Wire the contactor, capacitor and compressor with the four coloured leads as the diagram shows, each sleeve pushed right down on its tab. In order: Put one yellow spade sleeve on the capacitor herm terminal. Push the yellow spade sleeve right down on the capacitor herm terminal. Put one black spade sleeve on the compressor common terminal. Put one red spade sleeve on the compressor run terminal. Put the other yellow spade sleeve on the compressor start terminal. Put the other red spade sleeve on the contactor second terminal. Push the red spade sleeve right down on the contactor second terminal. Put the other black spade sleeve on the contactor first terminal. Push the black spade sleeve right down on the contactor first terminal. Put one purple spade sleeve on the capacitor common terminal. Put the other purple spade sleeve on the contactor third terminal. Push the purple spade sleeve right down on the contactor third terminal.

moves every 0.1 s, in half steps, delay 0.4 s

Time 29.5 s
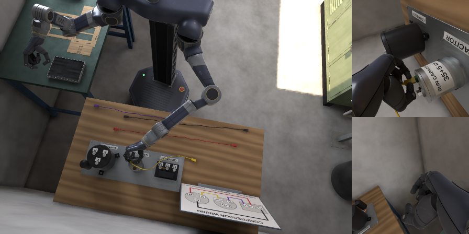C571 R358754391534564432411500455013t517527607i518567608m506544574r490540566l479539559e365790477 L459814290482545412597492476000t516463606i519441609m506454562r490457555l478458550e557771368

Lt501503500i500495500
Lt501503500
L500500503
hold
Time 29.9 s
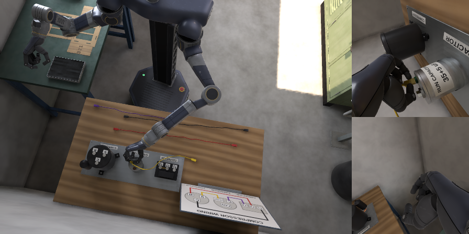C571 R358754391534564432410500455013t517527607i518567608m506544574r490540566l479539559e365790477 L459814290482545412597492476003t515466606i519439609m506454562r490457555l478458550e557771368

hold
hold
Lm500501503r500502502l500501502
Lt501500500i500501499m500501506r500501504l500501503
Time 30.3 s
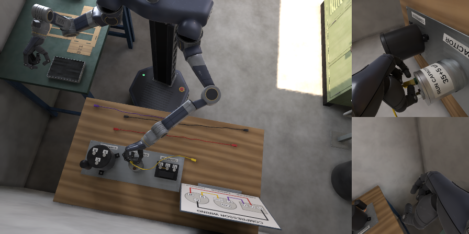C571 R358755391534564432410500455013t517527607i518567608m506544574r490540566l479539559e365790477 L459815290482545413597492476009t516469606i519435609m506454562r490457555l478458550e557771368

L501500501i499502499r500502507l501502506
L501502501m500500506l501501503
Lm500500505
Lm500500502r500500502l500500502
Lm500500502r500500502
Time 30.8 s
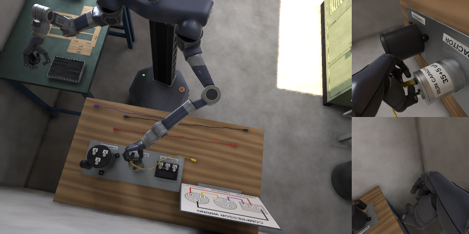C571 R358754391534564432411500455013t517527607i518567608m506544574r490540566l479539559e365790477 L459815290482545412597492476008t517469606i518436608m506456568r490458560l478460554e557771368

Lm500500502r500500502
Lm500501503r500500502l500500502
hold
hold
L501488501502498504500
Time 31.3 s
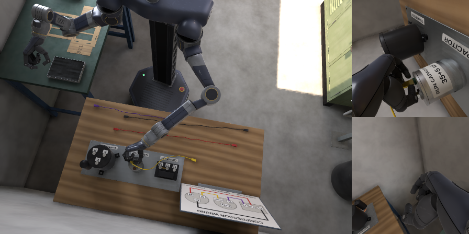C571 R358754391534564432411500455013t517527607i518567608m506544574r490540566l479539559e365790477 L459815290482545412597492476007t517469606i518437608m506456573r490459565l478460557e557772368

L504472498502498510500l501501501
L507466496502498510500
L510470496502498510500
L508480497
hold
